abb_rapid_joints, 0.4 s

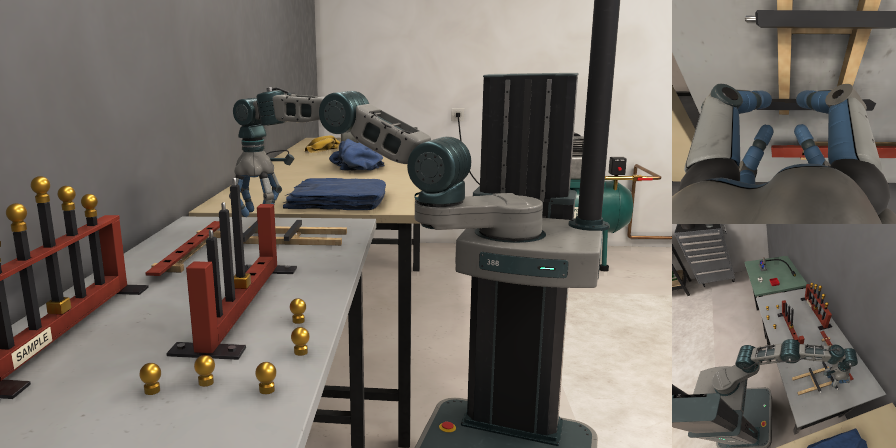R joints 62 36 58 40 2 82 -70, 60 -671 68, 0 0 -100, 87 -49 0, 52, tips 0 -35 157, 36 0 157, 0 35 157, -36 0 157. Torso joints 534. Base. Camera 1462 195 452, -88 -40 -26, -40 91 -3
MoveAbsJ [62.1,36.0,58.0,40.1,1.7,82.0,-70.5], vmax, fine, tool0;
g_MoveTo 51.6;
Set_thumb [0.0,-35.4,157.2];
Set_index [35.6,0.0,157.3];
Set_middle [0.0,35.2,157.4];
Set_ring [-35.8,0.0,157.3];
Set_torso [533.7];
Set_base [0.0,0.0,0.0];

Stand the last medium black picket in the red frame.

MoveAbsJ [61.2,37.9,58.9,41.2,-1.5,79.8,-67.8], vmax, fine, tool0;
g_MoveTo 42.7;
Set_thumb [0.0,-31.4,157.2];
Set_index [30.6,0.0,157.3];
Set_middle [0.0,30.2,157.4];
Set_ring [-30.8,0.0,157.3];
Set_base [-0.1,0.0,0.0];
